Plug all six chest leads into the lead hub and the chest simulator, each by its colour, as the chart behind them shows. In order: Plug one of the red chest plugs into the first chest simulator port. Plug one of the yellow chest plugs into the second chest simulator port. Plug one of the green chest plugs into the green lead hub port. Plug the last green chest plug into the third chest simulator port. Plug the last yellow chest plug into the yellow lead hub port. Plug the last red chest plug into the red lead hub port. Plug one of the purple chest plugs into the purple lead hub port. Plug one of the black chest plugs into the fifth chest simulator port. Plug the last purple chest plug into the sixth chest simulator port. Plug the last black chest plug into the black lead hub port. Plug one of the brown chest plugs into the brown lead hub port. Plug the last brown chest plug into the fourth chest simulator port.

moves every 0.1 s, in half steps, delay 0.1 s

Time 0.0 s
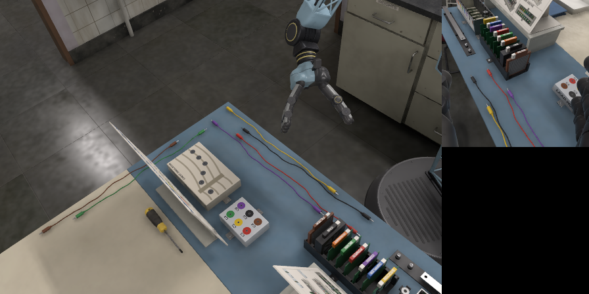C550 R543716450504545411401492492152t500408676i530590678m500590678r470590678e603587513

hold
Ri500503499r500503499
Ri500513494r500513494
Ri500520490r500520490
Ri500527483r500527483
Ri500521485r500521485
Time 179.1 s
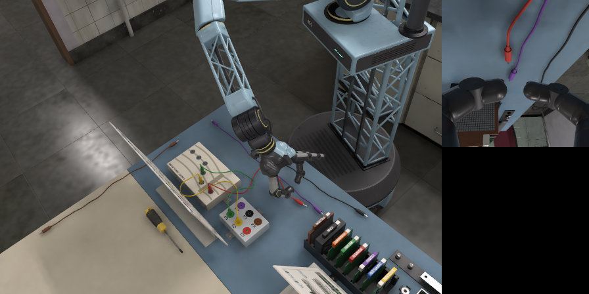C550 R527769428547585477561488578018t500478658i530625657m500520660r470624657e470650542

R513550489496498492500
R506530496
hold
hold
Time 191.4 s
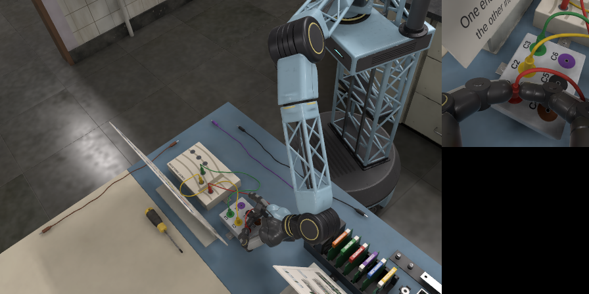C550 R485774398429561534544500590005t500485657i530602674m500513659r470595676e529657464

hold
Ri500499500
hold
R502510500
R502506500i500497501
R502500500
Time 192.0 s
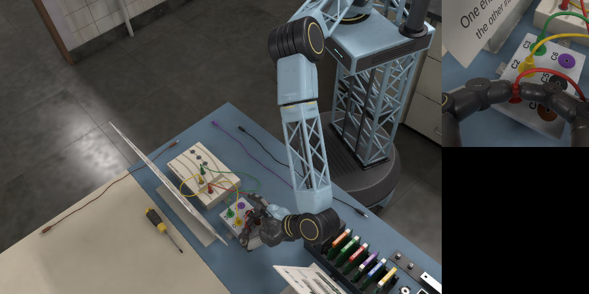C550 R485773398429561535544500590005t500485657i530597675m500513659r470595677e529657464

R502496500
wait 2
R500498502
Rt500508496i500507497m500485492r500508496
Rt500500498i500517491m500497497r500520488
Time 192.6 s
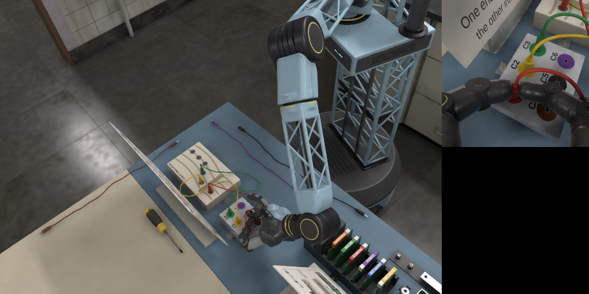C550 R485773398429561535544500590005t500485657i530596676m500513660r470595676e529656464

Rt500495500i500517490m500505500r500521487
R500498500t500494500i500516489m500506500r500516489
Rt500495501i500514489m500506501r500513490
Rt500497501i500511491m500503501r500509493
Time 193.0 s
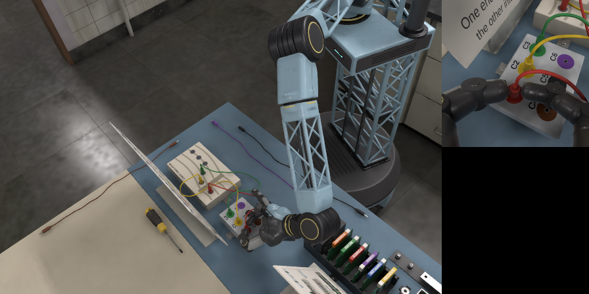C550 R485773398429561535544500590014t500480657i530616664m500517660r470617663e529656464

Rt500499500
R502498500
R512492495
R521484491
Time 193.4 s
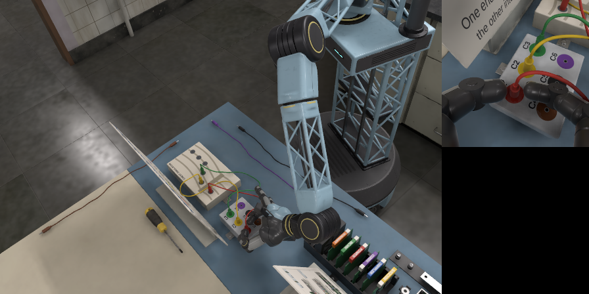C550 R485773398429561535544500590017t500478657i530624657m500519660r470625657e529656464

R527478488
R525480488
R516488493
hold
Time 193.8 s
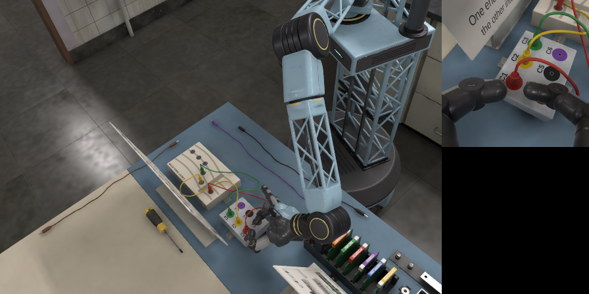C550 R491769396429561534544500590017t500478657i530624657m500519660r470625657e532654463

hold
hold
R522478499494502494500
R544458497489504489500
R558442500483506481500
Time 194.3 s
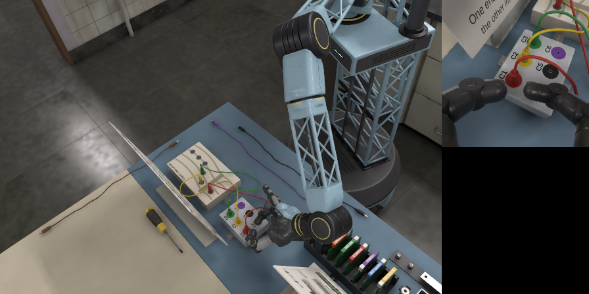C550 R494766395431564533545502590017t500478657i530624657m500519660r470625657e532649464

R563448506481508477500
R557456510478510473500
R551470515476510471500
R543482517476510471500
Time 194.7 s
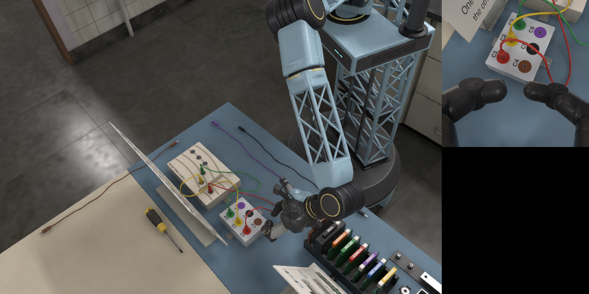C550 R505757396442577527549506587017t500478657i530624657m500519660r470625657e529637471

R541492519478510471500
R537500520478508469500
R533504522478508469500
R528508524478510469500
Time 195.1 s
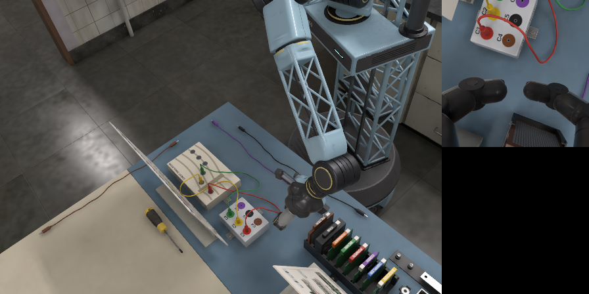C550 R516755400463592514557511581017t500478657i530624657m500519660r470625657e517626485

R528510524478510469500
R528512524478508469500
R528512524480508467500
R528512524480508467500
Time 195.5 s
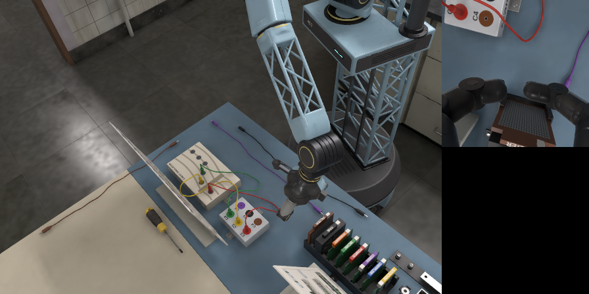C550 R523757405483599501565510575017t500478657i530624657m500519660r470625657e506623497

R528512524480508467500
R530512524480508467500
R528514524480508467500
R528516524482508467500
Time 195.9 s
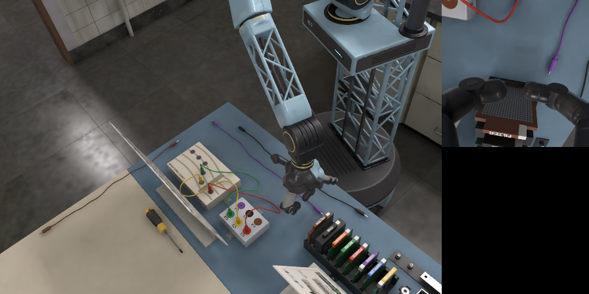C550 R530760409505599487571505570017t500478657i530624657m500519660r470625657e495625510

R530520526482508467500
R530528526482508467500
R530534524482510465500
R528544524484510467500
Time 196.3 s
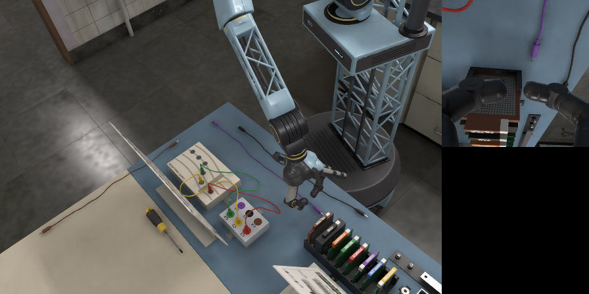C550 R536763414523594476576498566017t500478657i530624657m500519660r470625657e486632519

R523554523484508471500
R521556517487506479500
R515550513491504485500
R508530507495502490500
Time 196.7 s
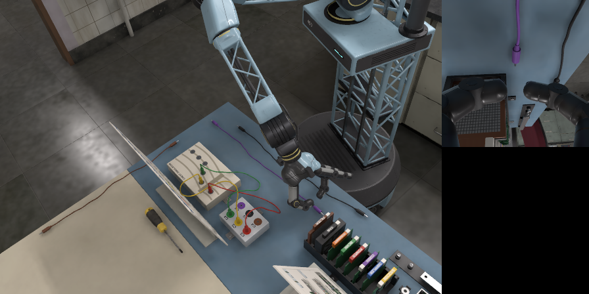C550 R542775418540584463578489561017t500478657i530624657m500519660r470625657e474651529

R502512504
hold
hold
R498520500
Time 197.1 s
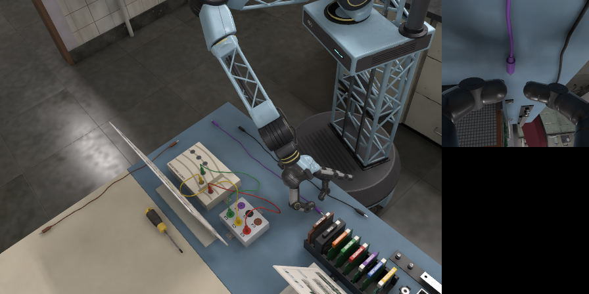C550 R543777418542582462578488561017t500478657i530624657m500519660r470625657e473654531

R498540498
R500542498
R502528500500502500500
R500512502
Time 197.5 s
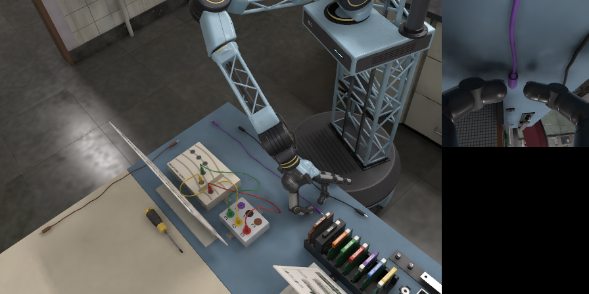C550 R543784418543582462578487561017t500478657i530624657m500519660r470625657e473658529

hold
R500502500t500500501
R500502500
Rt500501501m500498500
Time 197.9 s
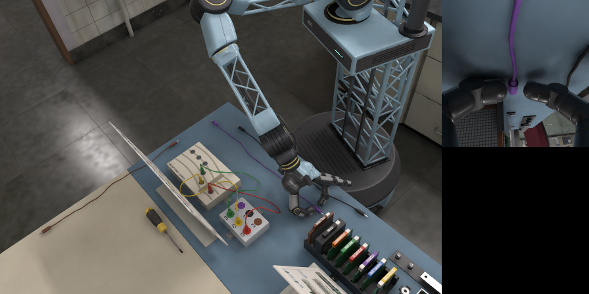C550 R543785418542582462579488560017t500479657i530624657m500519660r470625657e473658528

Rt500504501m500495500
Rm500495500
R502502500t500504501m500495500
Rt500503501m500495500
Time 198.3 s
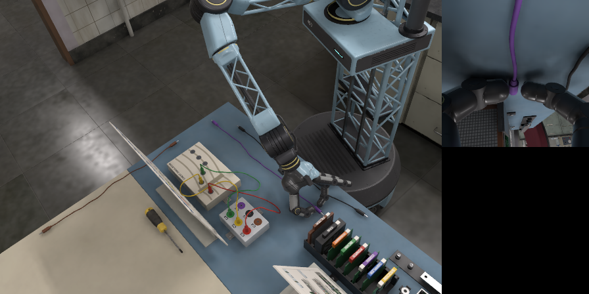C550 R543785418542582462579488560009t500482657i530624657m500515660r470625657e473658527

Rt500503501m500495500
R498502500t500503501m500498500
Rt500501499i500498502m500495497r500499501
R500502502t500501498i500496504m500494496r500497502
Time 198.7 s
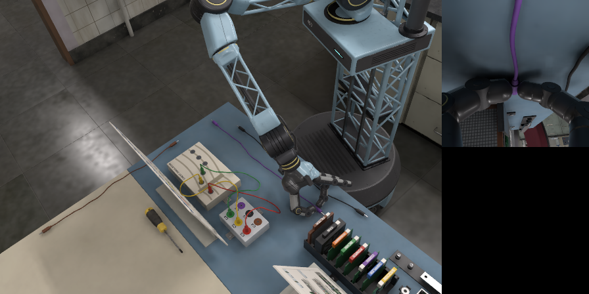C550 R543785418542582462579488560004t500485658i530624657m500512661r470625657e473658527

Rt500503498i500493505m500492496r500496504
Rm500492496r500496503
Rt500505498i500496503m500491496r500493505
Ri500495504m500491495r500494505
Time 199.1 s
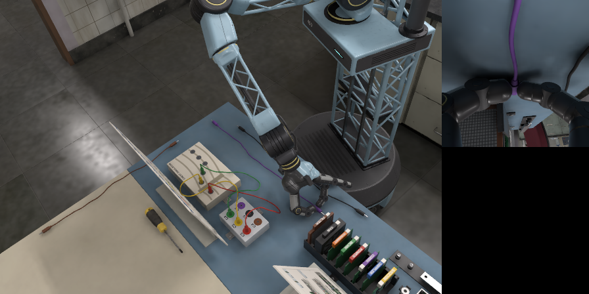C550 R543785418542582462579488560004t500484658i530618662m500512660r470621660e473658527

R498496500t500506497m500490495r500493505
R496472500502496506500i500493505m500489494r500494504
R494444498505492516500
R488430499508490524500t500508496i500495503m500488493r500496502
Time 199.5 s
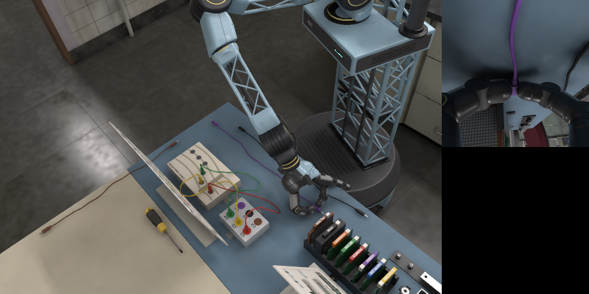C550 R542783418541583463578488561004t500484658i530614666m500511660r470612667e474656528

R478432501510488529500i500495503m500487493r500496502
R470436502510486531500i500495503r500496502
R468442500512486533500t500509495m500486492r500497502
R466450500512486533500i500497502m500485491
